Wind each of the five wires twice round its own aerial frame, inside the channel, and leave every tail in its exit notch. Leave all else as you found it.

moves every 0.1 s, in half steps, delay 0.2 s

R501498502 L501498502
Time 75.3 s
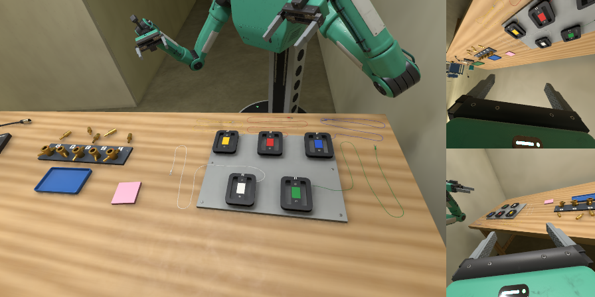C547 R408599492535516407406513467110e434659586 L527569403431552449556493417110e620610408

hold
L496502501504498502500
L487506499513496506500
L478510496522494507500
L471514493528490510500e476504492
L461520492534488511500e473504492
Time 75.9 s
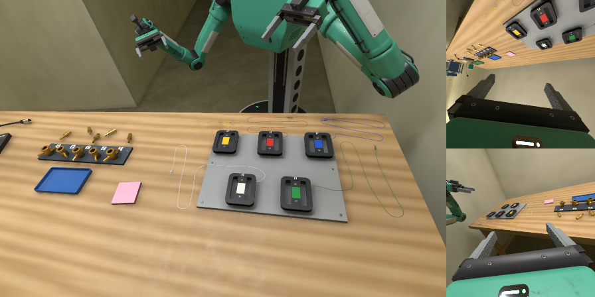C547 R408599492535516407406513467110e434659586 L525570402431553451557498418110e619611408

L452526493542484513500e463506488
L442530493549480513500e452506486
L433534494553478511500e447504485
L427538498556476508500e442502486
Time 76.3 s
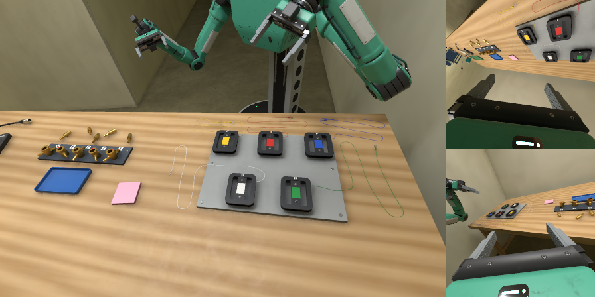C547 R408599492534516407406513467110e434659586 L517575400431559459564524427110e613612405

L418544504558470507500e435500486
L415546509558466504500e431496486
L412550513558464500500e431490486
L411552518554462495500e429484487
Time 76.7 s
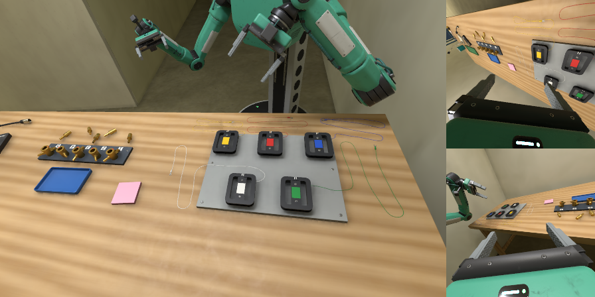C547 R408599492534516407406513467110e434659586 L500584399433569473573554458110e600612402

L412554523552458492500e426480490
L417554524548454489500e427476491
L422556523542452487500e428474493
L428554522534452487500e430470496
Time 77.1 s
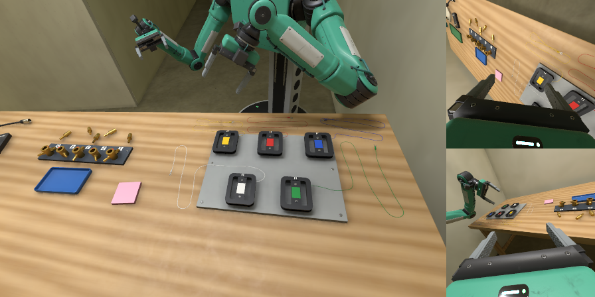C547 R408599492534516407406514467110e434659586 L480596402442580486580560507110e584609399

L435552522529452486500e434466498
L446548517523452484500e440464499
L453544512517452486500e443466502
L461538509511456488500e447468504
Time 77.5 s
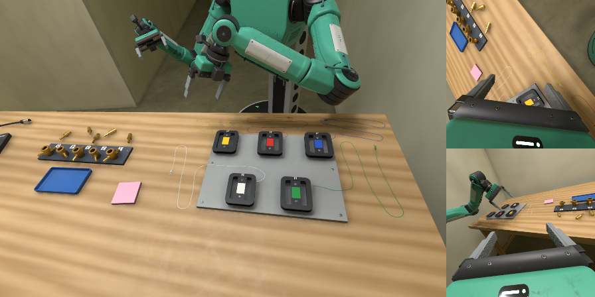C547 R408599492534516407406514467110e434659586 L464609406455589491575543551110e569602398

L470532506508460490500e459468503
L477526501504466492500e465474504
L483520499503472493500e472480504
L487516499502476496500e474484505
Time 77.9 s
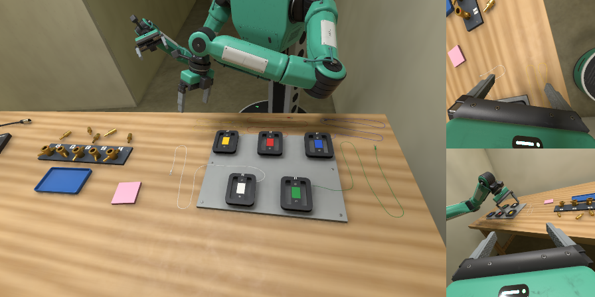C547 R408599492534516407406514467110e434659586 L454618408468594487556530577110e558595399

L492510498501484497500e485486503
L497504499499492498500
hold
hold
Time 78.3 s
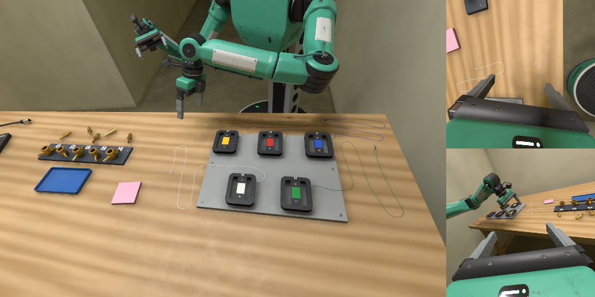C547 R408599492534516407406514467110e434659586 L451622407474595483542527587110e553591399

hold
hold
hold
L504496502
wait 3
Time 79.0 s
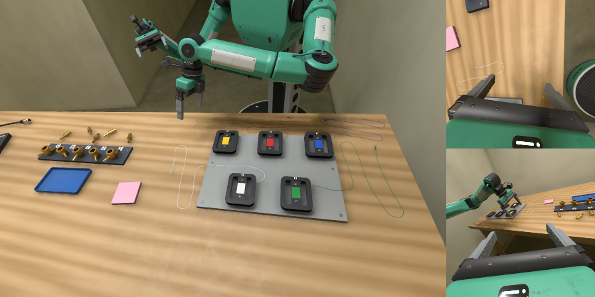C547 R408599492535516407406514467110e434659586 L451623407475595482541527587110e553590399

L505506504490542492492
L507514507479586483486
L509524506477602479500
L511530505478602478494
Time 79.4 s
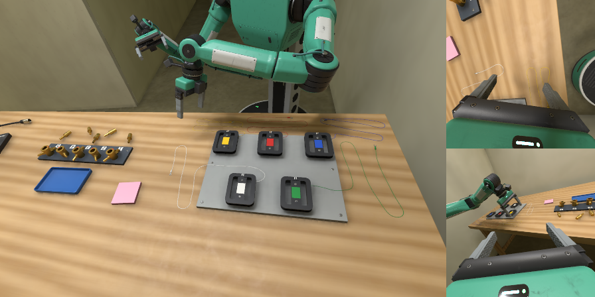C547 R408599492535516407406514467110e434659586 L451624408475595483561529574095e554590399

L512534504480604477500
L511534502482604476492
L512528499484604477500
L513518498486604478494
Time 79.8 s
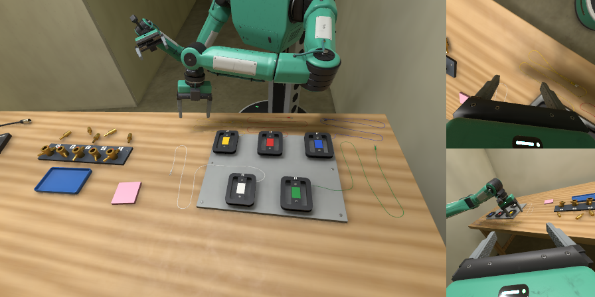C547 R408599492535516407406514467110e434659586 L453631409479597486598521503082e555589399

L513510498486604483500
L512502497487606484494
L510498493486604486500e503480498
L509496492485604488494
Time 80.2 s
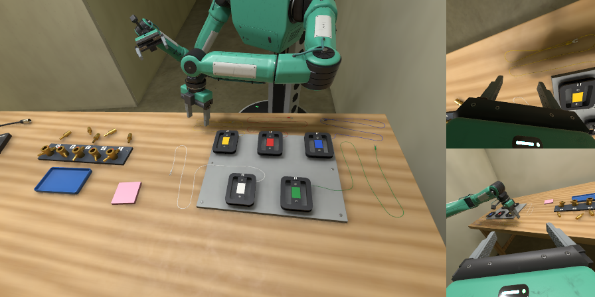C547 R408599492535516407406514467110e434659586 L456635408485598490571504430069e555588399

L507496493485606488500
L506496494485606488492
L503498493484606491500
L500498493484606491494
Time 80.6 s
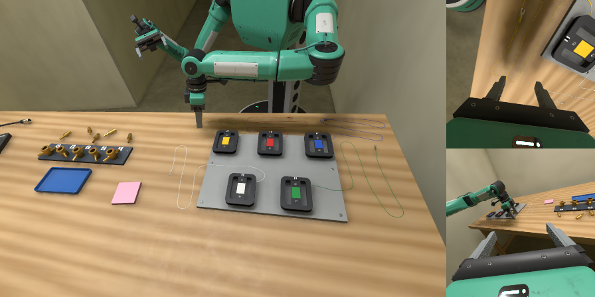C547 R408599492535516407406514467110e434659586 L457634406486599490498490401056e556584398

L500496493485606488500
L499496496485606488494
L496496498486606490500
L496498501486606490492
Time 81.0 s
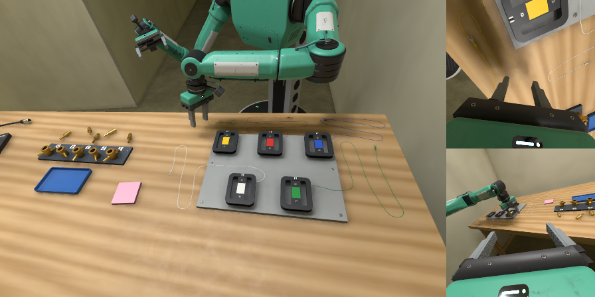C547 R408599492535516407406514467110e434659586 L457634405486599490426483434043e556582398

L496498501483604489500
L496498501483606489494
L495498503485606488500e488490501
L496498505486606490494
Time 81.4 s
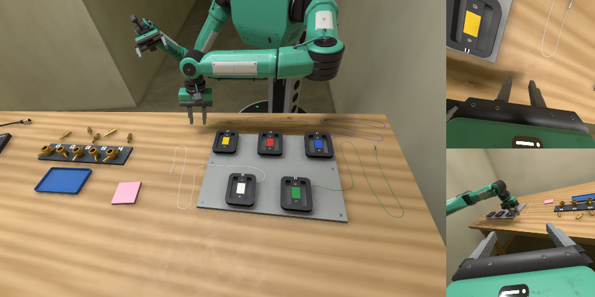C547 R408599492535516407406514467110e434659586 L455634404486598490401487510029e555581398

L496496508484606491500
L498498508484602491495
L500500507487586492500
L499500506490564492500
